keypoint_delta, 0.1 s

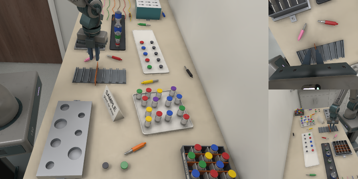R -136 518 680, 0 100 1, 99 0 -14, 16. Camera 587, 5 72 69, 100 -7 0

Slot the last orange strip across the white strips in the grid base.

R509506465500500493501499505
